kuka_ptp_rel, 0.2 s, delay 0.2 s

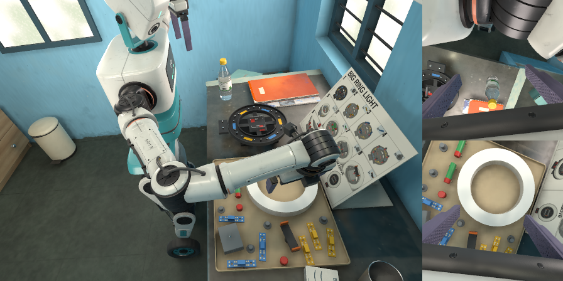R joints 93 68 -85 76 -71 95 -90, 482 -410 158, 0 34 -94, 98 17 6, 128. L joints 133 59 -69 132 -31 111 -69, 184 223 342, 0 0 -100, -35 94 0, 128. Torso joints 407. Base. Camera 294 -822 789, -4 70 -71, 99 -6 -11

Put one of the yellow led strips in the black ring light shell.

R: PTP_REL {A1 5.35, A2 -2.78, A3 -5.89, A4 -1.28, A5 -1.63, A6 0.13, A7 3.06}
L: PTP_REL {A1 0.07, A2 -0.06, A3 0.03, A4 -0.09, A5 0.07, A6 0.05, A7 0.03}
